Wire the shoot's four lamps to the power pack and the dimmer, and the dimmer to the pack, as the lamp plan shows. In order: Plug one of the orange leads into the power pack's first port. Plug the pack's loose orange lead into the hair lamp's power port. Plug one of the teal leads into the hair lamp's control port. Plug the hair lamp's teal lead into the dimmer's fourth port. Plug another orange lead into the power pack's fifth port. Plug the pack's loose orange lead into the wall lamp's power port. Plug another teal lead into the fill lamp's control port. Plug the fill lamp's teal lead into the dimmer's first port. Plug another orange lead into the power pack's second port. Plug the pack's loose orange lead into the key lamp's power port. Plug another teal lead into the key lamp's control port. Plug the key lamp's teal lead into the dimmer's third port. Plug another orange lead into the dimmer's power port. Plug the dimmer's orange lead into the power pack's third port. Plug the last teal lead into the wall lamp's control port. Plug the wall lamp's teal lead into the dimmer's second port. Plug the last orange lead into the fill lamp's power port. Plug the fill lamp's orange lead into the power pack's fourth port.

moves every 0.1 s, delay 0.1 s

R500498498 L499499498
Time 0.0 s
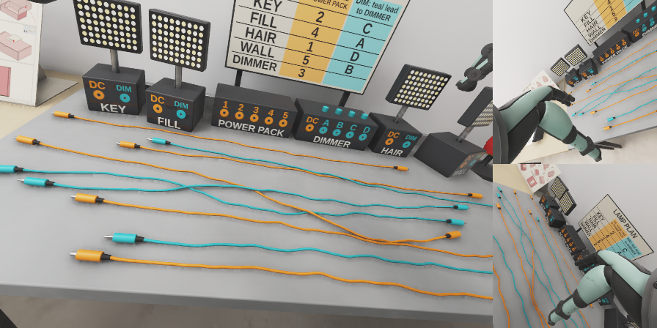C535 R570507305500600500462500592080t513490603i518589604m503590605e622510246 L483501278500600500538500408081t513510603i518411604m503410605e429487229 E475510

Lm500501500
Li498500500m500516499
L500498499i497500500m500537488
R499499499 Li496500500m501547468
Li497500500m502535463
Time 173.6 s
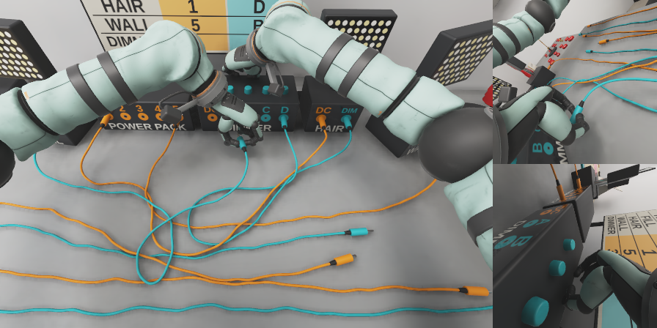C552 R499579376515582556404499528008t513524590i515554591m505536563e565552295 L499589328500600501401500513000t521468589i515452591m505462553e418554291 E500534

Ri500498500 L504523494
L501517498
L501510499
Rt503500501 L500505499
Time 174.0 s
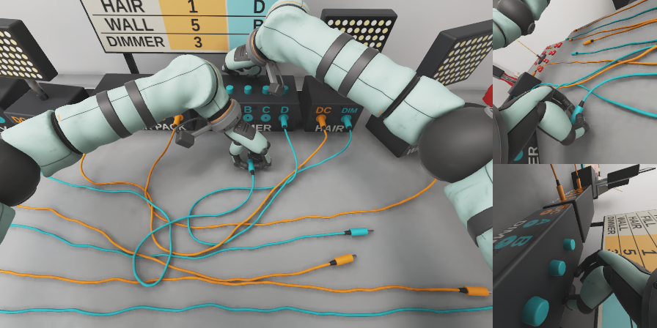C552 R499579376515582556404499528008t514524590i515554591m505536563e565552295 L503599324500600500402500522000t521468589i515452591m505462553e421560291 E500534

hold
hold
L500498501
Lt499485491i504516490
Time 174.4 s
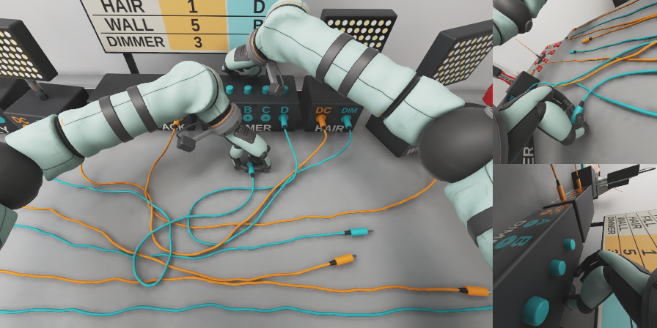C552 R499579376515582556404499527008t514524590i515554591m505536563e565552295 L503601323500600500402500522000t521468589i515452591m505462553e421561291 E500534

L501498500t499495497i501506497
Rt504500501 Lt500501500i500501500
Lt500501500i500499500
Lt500501499i500499499
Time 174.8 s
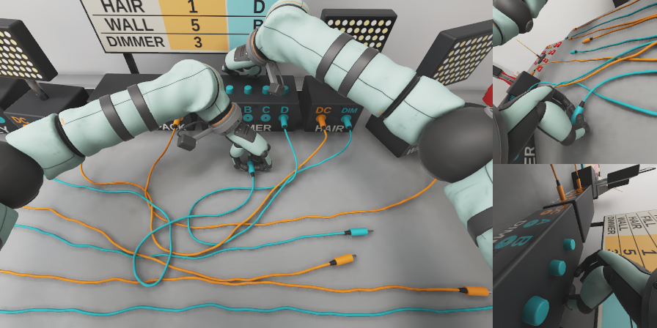C552 R499579376515582556404499527008t514525590i515554591m505536563e565552295 L503601324500600500402500522001t521470590i515451592m505462553e421561291 E500534

Lt500501499i500498499
Lt499505500i500495499m500500501
Lt496509502i499491500m500501505
Rt505500501i501498501 Lt494508502i499494500m500502506
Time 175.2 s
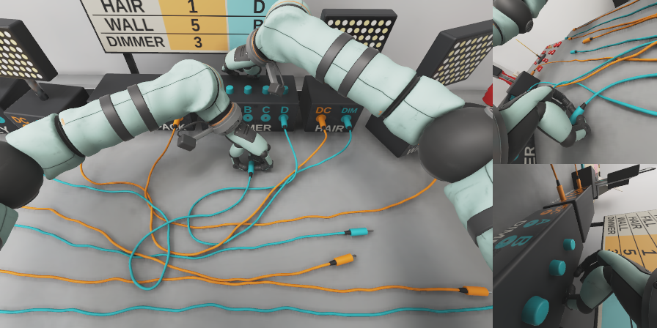C552 R499579376515582556404499527008t514525590i515554591m505536563e565552295 L503601324500600500402500522005t521473589i515448591m505462553e421561291 E500534

Lt495503500m500501506
Lm500500505
Ri500498500
Lt499500500
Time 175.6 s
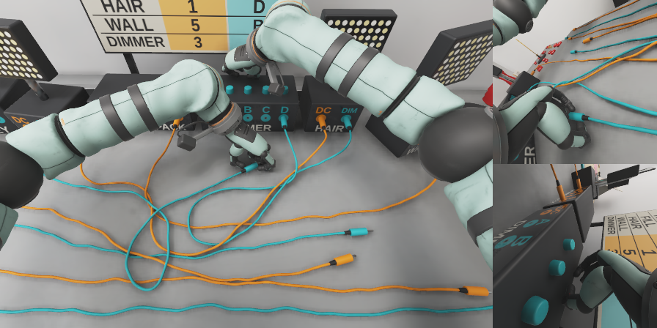C552 R499579376515582556404499527008t514524591i515554592m505536563e565552295 L503601324500600500402500522014t515479590i514442591m505464560e421561291 E500534

Rt505500500
hold
hold
hold
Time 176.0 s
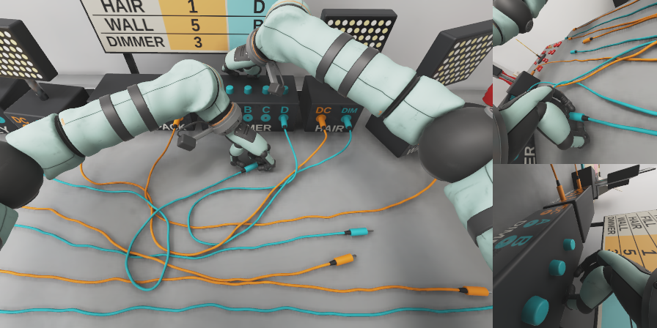C552 R499579376515582556404499527008t514524590i515554592m505536563e565552295 L503601324500600500402500522013t515479590i514442591m505464562e421561291 E500534

R501497498 L499491500
R502488498 L498482501501500499500
R507475493499503502500i500499500 L493475504503499499500
R513468485497506504500t498500500i500501500 L486470508504498500500e491481500
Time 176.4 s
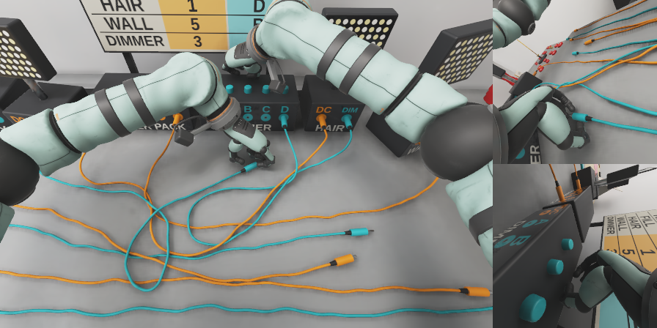C552 R499577375515582555404499527007t518524590i515553592m505536563e565550294 L502597324500600500402500522013t514479590i514442591m505464562e420559290 E500534

R523473474494510506500t496500500 L476469516506496501500
R531482466490515508500t496499500i500503500 L470471523508494500500t500497500i500503500
R529492458487519510500 L469474529510492500500
R521500452485521511500 L471476534512491501500t501490497i502509497m500500499
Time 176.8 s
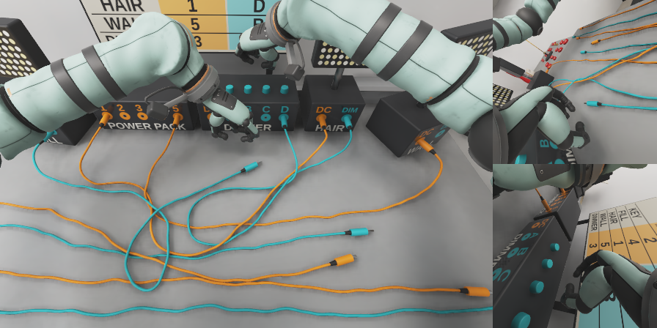C552 R508566365515588546410494542008t515524591i515554592m505536563e579545292 L493584332500600510401499516013t514478590i514442591m505464562e413551289 E500534

R512507449484523511500t500499500 L475477538514490501500t500499500i500502500m500500501
R505512448483523511500 L479480541515489501500t500493497i501508497m500500499
R494517451484522511500 L485483544517488500500t499504501i499497501m500500501
R485522456486520510500 L492486546518487500500t500503501
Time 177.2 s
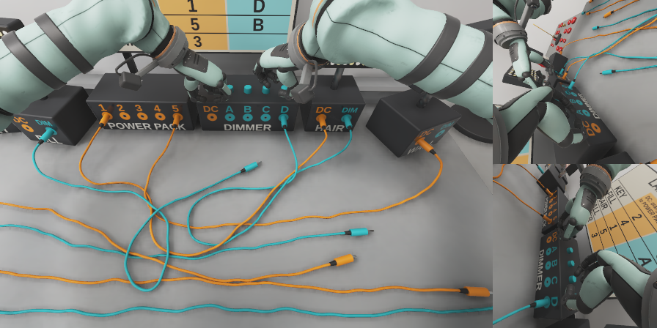C552 R514569343510597521430492571010t515523591i515556592m505536563e592543287 L481574349496596529400496500004t515473589i515449590m505464562e410546288 E500534

R480528464488516508500 L501492545517488501500t500504502i499496502
R480531472490512506500 L510498541516489501500
R487527484494507503500 L513501531513491500500
R495520493 L512502519509494500500
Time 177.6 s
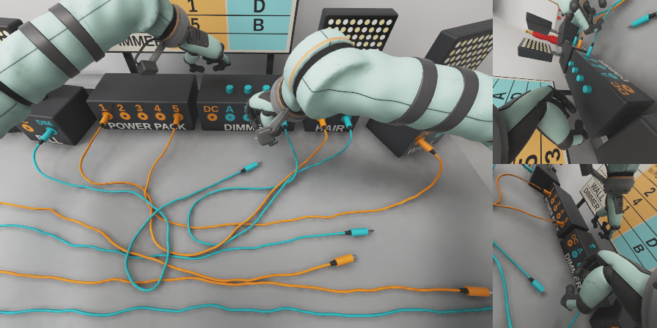C552 R506581326501600502451498587010t515523591i515556592m505536563e590546288 L481571370489586549402498481008t515475590i515446592m505464562e417546291 E500534

R499511497 L508501508505497500500
R500503498500500501500
hold
hold
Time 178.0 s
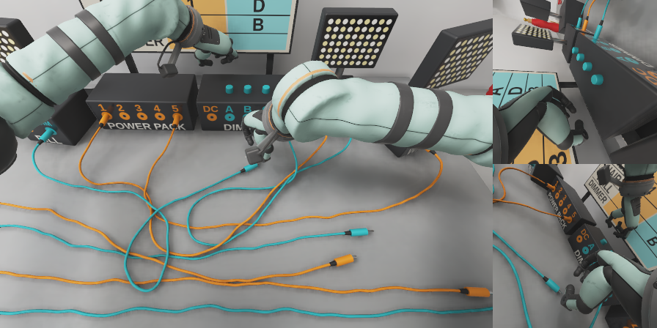C552 R505587325499600500453499588010t515523591i515556592m505536563e589549288 L483571376486582555403500476008t515475591i515446592m505464562e421547292 E500534

hold
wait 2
L500499498
R500499500
L500499498
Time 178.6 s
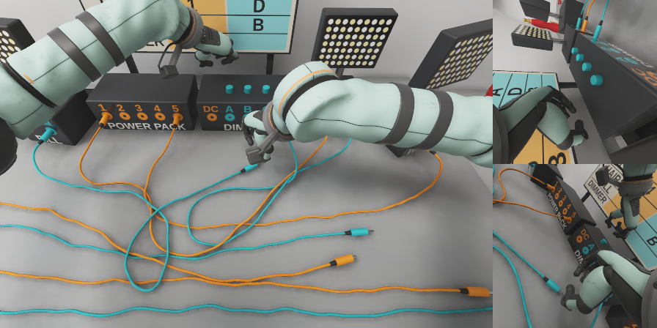C552 R505588325499600500453499588010t515523591i515556592m505536563e589549288 L484571376486582556403500476008t515475591i515446592m505464562e421547292 E500534

hold
hold
R495504496500499500500
R491511493500498499500
R491517493500498499500
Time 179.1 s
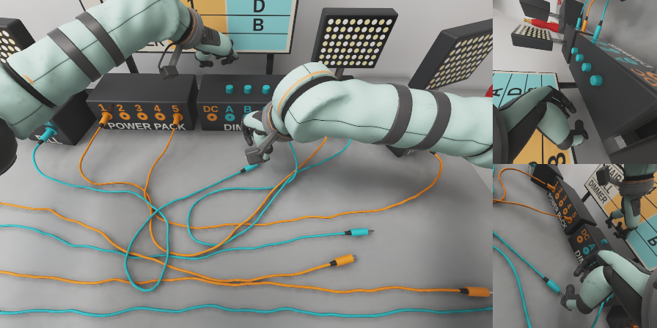C552 R504589325499600500452500588010t515523591i515556592m505536563e589550289 L484571376486582556403500476008t515475591i515446592m505464562e421547292 E500534

R493520494
R496518496500499500500
R498514498
R499511499
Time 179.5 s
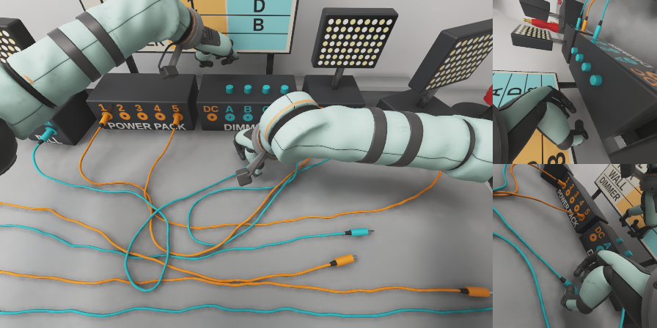C552 R501597322500600500450500587010t515523591i515556592m505536563e586555289 L484572376486582555403500476008t515475591i515446592m505464562e421547292 E500534

R500508499
hold
R500500498
Rt500503500i500498500
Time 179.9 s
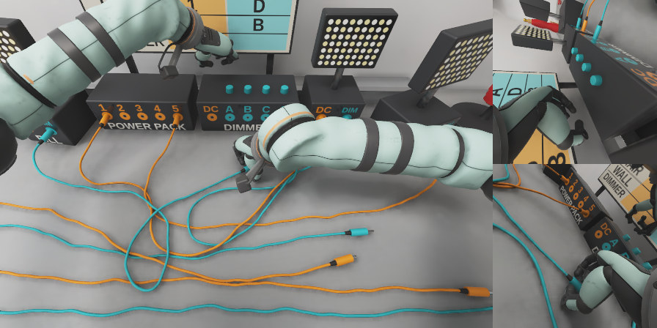C552 R501601323500600500450500587010t515523591i515556591m505536563e586558289 L484572376486582556403500476008t515475591i515446592m505464562e421547292 E500534

Rt500505500i500495500
hold
Ri500496501
Ri500496501
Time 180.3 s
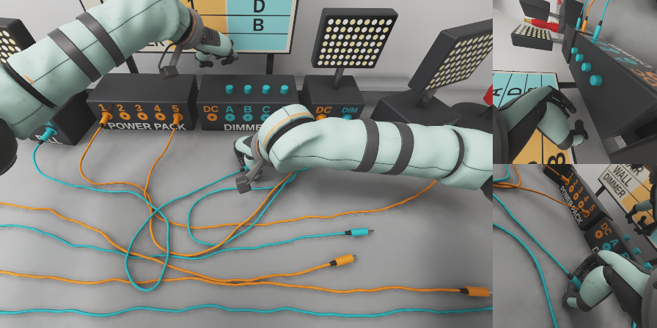C552 R501601322500600500450500587004t515527590i515551591m505536563e586558289 L484572376486582555403500476008t515475591i515446592m505464562e421547292 E500534

R501500499t500501500i500498501
Rt500505497i501494497m500500499
Rt502513492i503487492m500500497
Rt503519487i504482487
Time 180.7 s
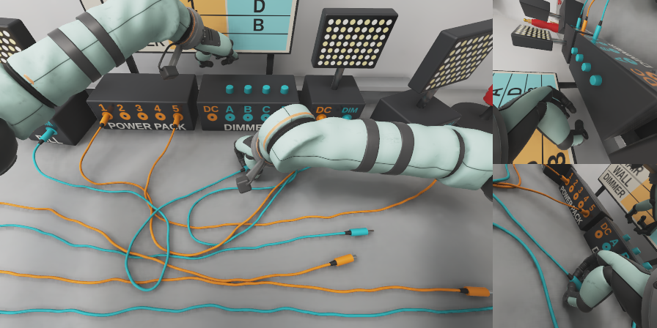C552 R501601323500600500450500587001t515529590i515549591m505536562e586558289 L484572376486582555403500476008t515475591i515446592m505464562e421547292 E500534

Rt503518489m500500497
Rt503519489i504482488m500500497
hold
Rm500500497
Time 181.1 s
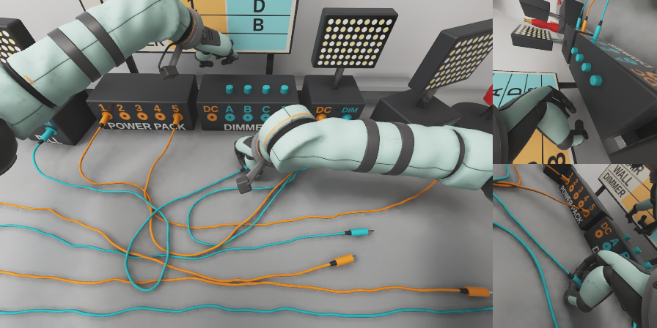C552 R501601322500600500450500587000t515530589i516548590m505536558e586558289 L484572376486582556403500476008t515475591i515446592m505464562e421547292 E500534

R500498499
R500492499
R500483499m500500498
R499470500500497500500e500480502
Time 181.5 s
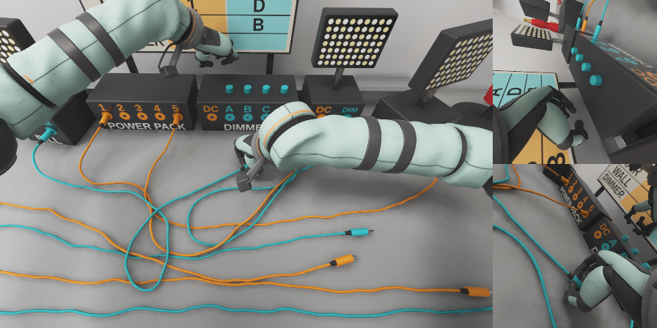C552 R501599322500600500450500587000t515530589i516548590m505536556e586557289 L484572375486582555403500476008t515475591i515446592m505464562e421547292 E500534

R496460502500493500500
R491463507500481500500m500501498 L500498498501500501500
R486473513500468500500
R483482517500463501500
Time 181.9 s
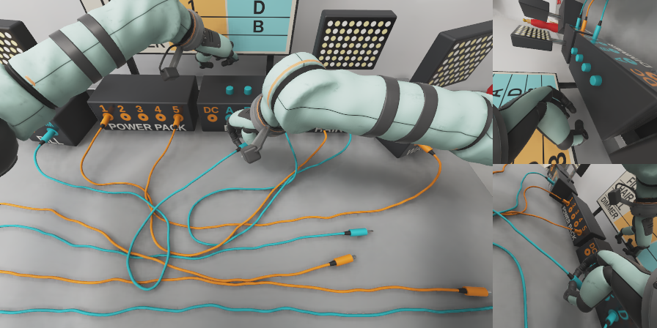C552 R498585325501600500433501574000t515530589i516548590m505537553e586549290 L484572376486581556403499476008t515475591i515446592m505464562e421548293 E500534

R482490518500462501500
R483494516501463501500 L500498498
R484494514501465501500
R487495511501472501500 L500497498500499500500
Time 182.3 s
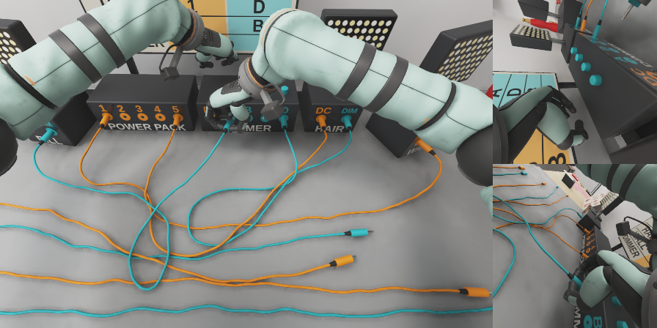C552 R490581333500600499403500526000t515530589i516548590m505537553e577551292 L484572376485581556403499476008t515475591i515446592m505464562e421547292 E500534

R491497507501480500500
R496497503501490500500
R499498500501497500500
hold
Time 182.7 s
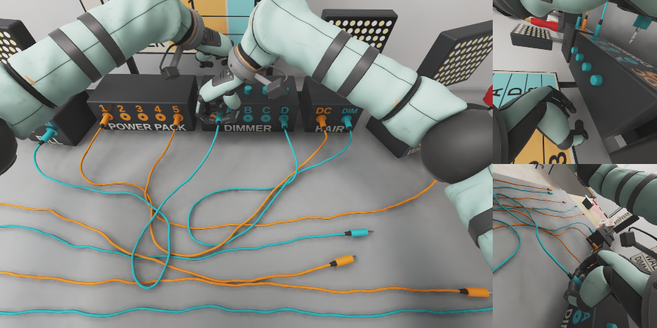C552 R487580336499600499400499501000t515530589i516548590m505537553e566552294 L484572376485582556403499475008t515475591i515446592m505464562e421547292 E500534

hold
hold
R502503491 L500503498
R504508485 L500507498500500499500
R506513488501501500500 L500510498
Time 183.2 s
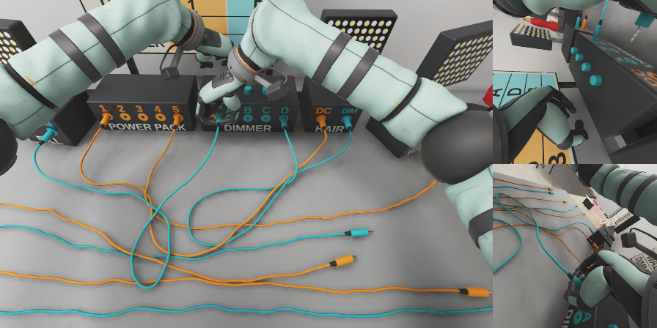C552 R487581335499600500400499501000t515530589i516548590m505537553e567553294 L484572376485582556403499475008t515475591i515446592m505464562e421548292 E500534

R507518494 L500511499
R507517505 L500510499
R506513514500500499500 L500507498
R504508515 L500505498
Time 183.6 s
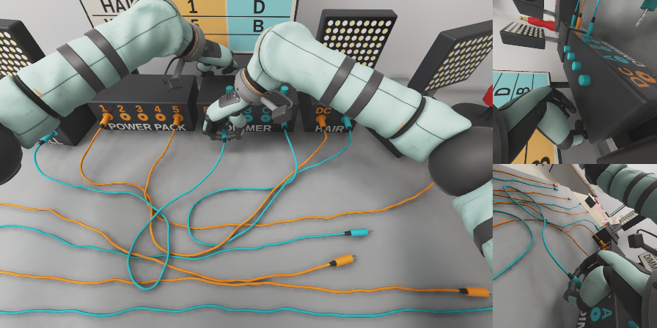C552 R490589333499600501400499502000t515530589i516548590m505537553e571558293 L483578376486582556403500475008t515475591i515446592m505464562e420551292 E500534

R502504512501500500500 L500504498
R501501509 L500504498
R501500508 L500506499
hold
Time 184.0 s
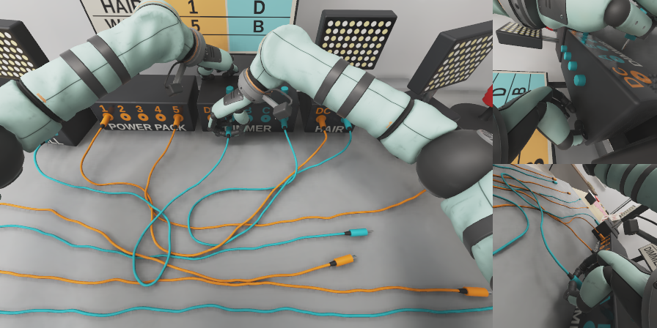C552 R491592340500600501400500502000t515530589i516548590m505537553e568559293 L483579376486582556403501475008t514475590i515446591m505464562e420552292 E500534

L501506498
R501499500
Lt501501501
L501506499499501501500
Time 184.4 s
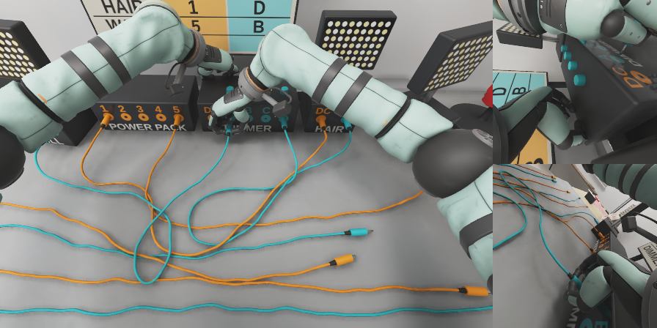C552 R491592341500600501400500502000t515530589i516548590m505537553e567559294 L484579376486582556403501475008t514475590i515445591m505464562e420552292 E500534

hold
R501498500
R501497500 Li500500501
Lt502501502
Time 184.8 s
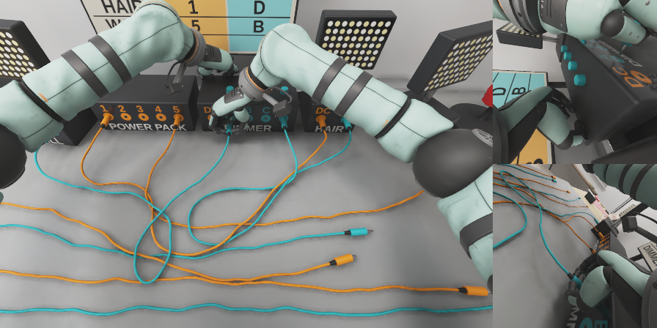C552 R491592341500600501400500502000t515530589i516548590m505537553e567559294 L484579376486582556403501475008t514476590i515446591m505464562e421552292 E500534

R501498500t503518490i504481487
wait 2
Li500500501
R501499500 Li500500502
R501500502
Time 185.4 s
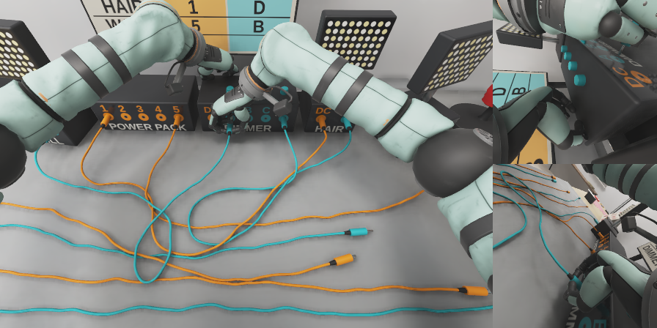C552 R491592341500600501400500502000t515530589i516548591m505537553e567559294 L484579376486582556403501475008t514476590i515446591m505464562e421552292 E500534

R500500504500501500500
R500499504 Lt502500502
R500499504
R500498504
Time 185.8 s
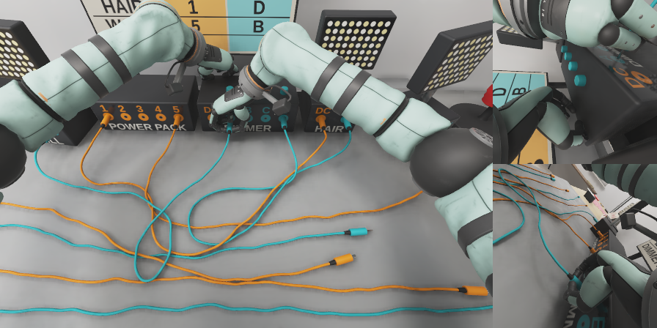C552 R491592343500600501400500503000t515530589i516548591m505537553e566559294 L484579376486582556403501475008t514476591i515446592m505464562e421552292 E500534

Li500499501
R501499501500501500500 L500507499
Lt503501501
hold
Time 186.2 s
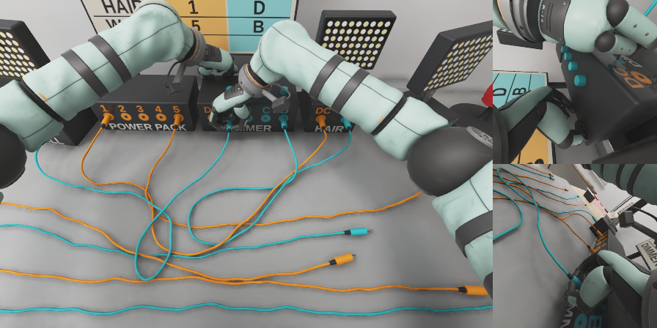C552 R491592344500600501400500503000t515530589i516548591m505537553e565558294 L484579376486582556403501475008t514475591i514446592m505464562e421552293 E500534

R501499501
R501499502 Li500499500
R501499504
R502499506
R502499506 Li500500501
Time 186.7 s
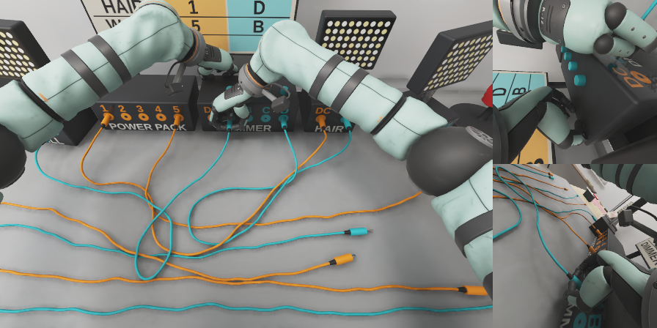C552 R491592345500600501400500504000t515530589i516548591m505537553e565558295 L484579376486582556403501475008t514475590i515445591m505464562e421552293 E500534

R502499506
R503499507
R503500509
R503500509 Lt504502501
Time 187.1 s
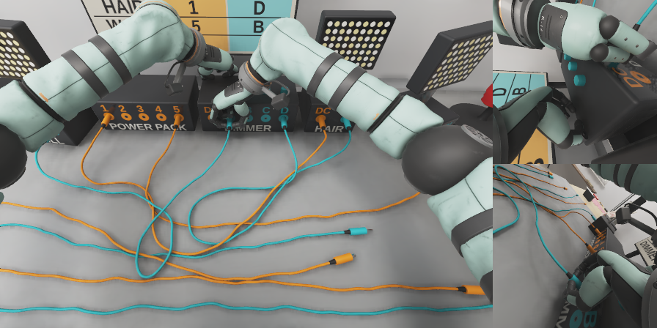C552 R491592347500600502400500503000t517530589i516548591m505537553e563558295 L484579377486582556403501475008t514475591i514445592m505464562e421552293 E500534

R503500507
Rt500519488
hold
Lt504503501i500501500
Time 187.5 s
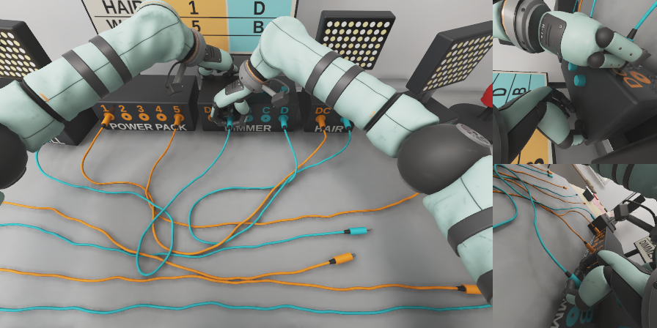C552 R491592348500600502400500503000t518530589i516548591m505537553e561558295 L484579377486582556403501475008t514475590i514445592m505464562e421552293 E500534

hold
R502499503t500510495i502490494 L501504499t504505501i500498500e499498500
R501499499500500500500t500499500i500499500 L500498498t504505502
R501499498i500501500 L499495498t504505502
Rt500499500
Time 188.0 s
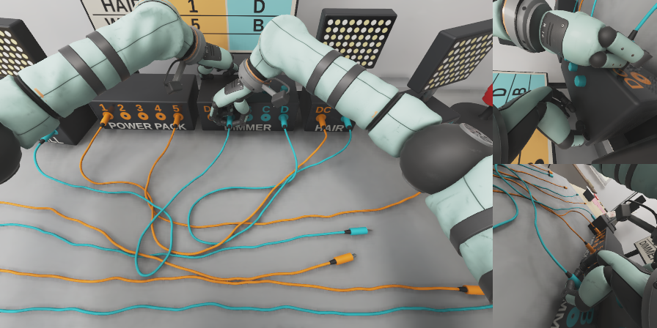C552 R491591347500600502400500503002t519528590i515549591m505537553e562557294 L483578376486582555403500475012t516478591i514444592m505464562e420550292 E500534

Rt500499500i500501500 L500497498t501503501
Rt500497500i500502499 Lt499502501
Rt499497500i500502499 Lt498500500
R501499498500500501500i500502500 Lt497497499
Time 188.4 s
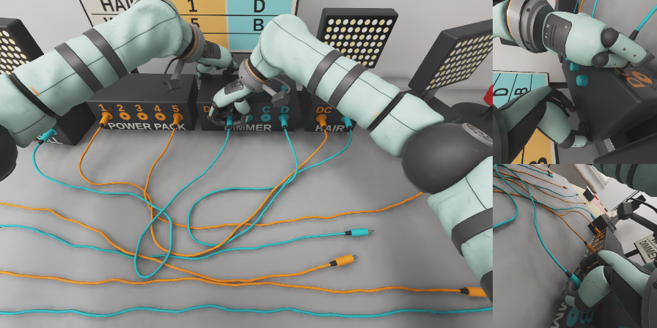C552 R491591346500600502400500503005t519526590i515551591m505537553e563557294 L483578375486582555403500476015t517481592i514443592m505464562e420550292 E500534

Rt500501500i500501500
Rt500501500 Lt498498499
R500495497 L500494496t499499499
R500487495 L499487493500501500500
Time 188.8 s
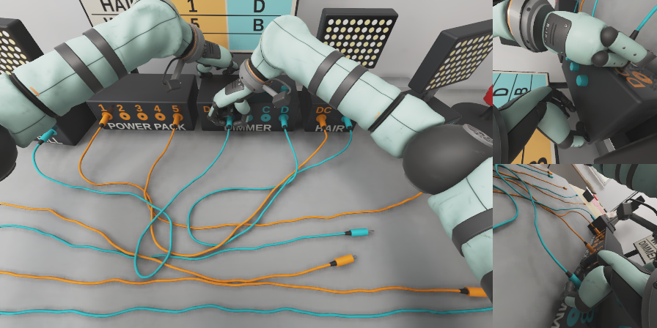C552 R491591346500600502400500503006t518526590i515552591m505537553e563557294 L483577375486582555403500476012t515478591i514443592m505464562e420550292 E500534

R500480488t499499500i500501500m500499504 L494484483498505501500
R500476478t498499501i500502501m500500505 L487486469496511503500
R506476470501500500500t497499501m500500505 L482492458493518504500
R516478464502501500500m500500505 L481500450491523505500
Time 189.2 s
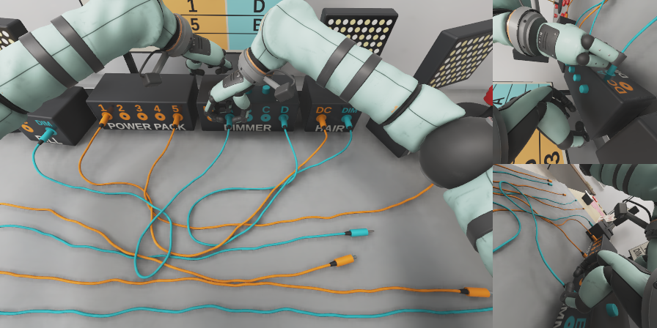C552 R491583340500600503400500503007t517525590i515554591m505537557e567555294 L479572365490584554401496487012t514478590i514443592m505464562e413547289 E500534

R528482462502502499500i499500500m500500505 L489504445490525506500
R538487466503502499500 L503505443488526506500
R544490471504502499500 L516505444488526506500t500499500i500501500
R547490474505502499500 L525505447489525506500
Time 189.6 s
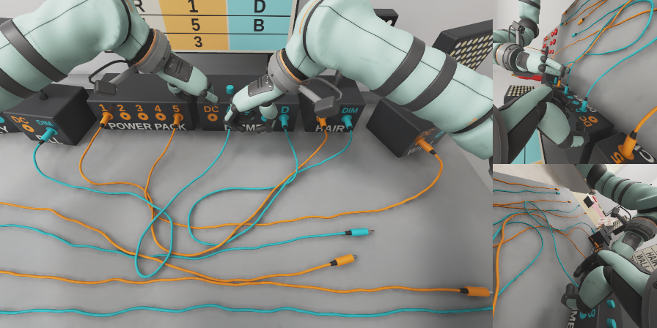C552 R504576325501600509400500506008t515525591i515554591m505537562e586552290 L478574341501590543404489525012t514478590i514443592m505464562e403547284 E500534

R547487481507503499500 L529505448489524506500
R547483492510505498500 L531504448489524506500
R542480507513506497500 L533504450490524505500
R532477524515506497500 L535504452491522505500
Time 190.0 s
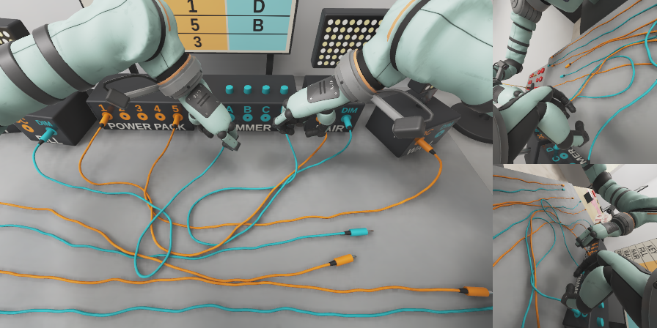C552 R525570320504597523401501513008t515525591i515554591m505537562e606549278 L490577318505596528421487560010t514477590i514444592m505464562e407546287 E500534

R519477538515506497500 L538504454491521505500
R505480545513506497500 L541504458491519504500e545497514
R494483547511505498500 L544503462492517503500
R486486547510504498500 L547502464494516503500
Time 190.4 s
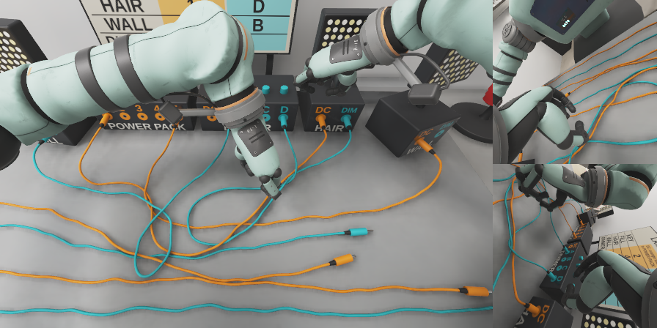C552 R531561338510590542402501521008t515525591i515554591m505537562e607546277 L507579299505599514443491582010t514477590i514444592m505464562e423545293 E500534

R480489546508503498500 L549502467494514503500
R477490545507503499500 L549502469495513503500
R475491543507502499500 L548504470495513502500
R476492541506502499500 L546508472495512501500
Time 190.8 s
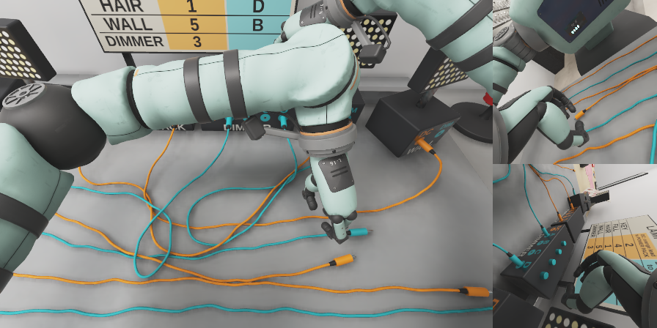C552 R523556359514586550403500526008t515525591i515554591m505537562e592545287 L529581284501600504463496593010t514477590i514444592m505464562e449544295 E500534

R479493534505502499500 L536513478497509501500
R484495524505501499500 L519519488499505500500
R489496514504501500500 L506516495
R494498506 L500507498
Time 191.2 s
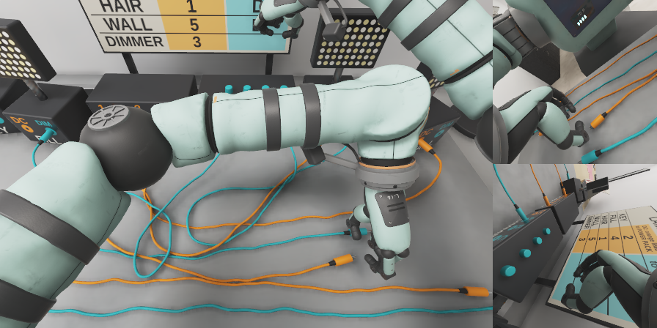C552 R516554373515583554404500527008t515525591i515554591m505537562e576543293 L542588277499600500475500597010t514477590i514444592m505464562e468548290 E500534

hold
hold
hold
hold
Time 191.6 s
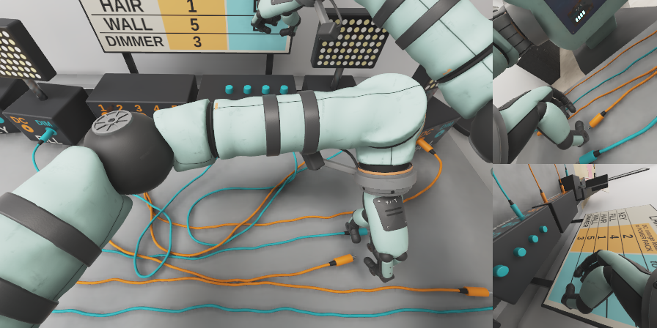C552 R515554374515582555404499528008t515525591i515554591m505537562e575543293 L542589277500600500474500597010t514477590i514444592m505464562e468549290 E500534

hold
hold
hold
R497498498 L498498499
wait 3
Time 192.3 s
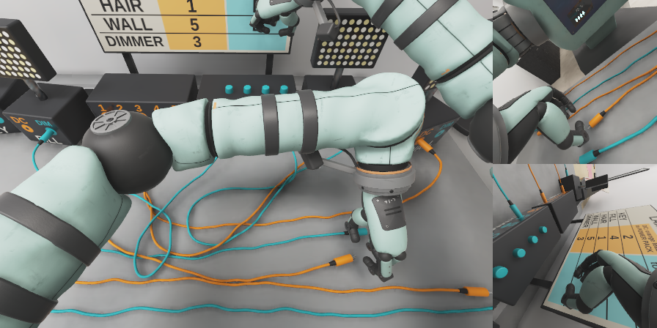C552 R514554374515582555404499528008t515525591i515554591m505537562e574543293 L542589277500600500474500597010t514477590i514444592m505464562e467549290 E500534

L494504498
L489510497
L487515496500499500500
L489518497
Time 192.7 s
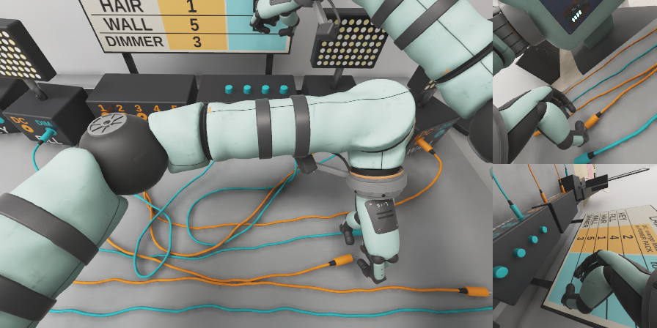C552 R514554374515582555404499528008t515525591i515554591m505537562e574543293 L540591276500600500474500597010t514477590i514444592m505464562e465551291 E500534

L493517498
L497514498
L499510499
L499507499
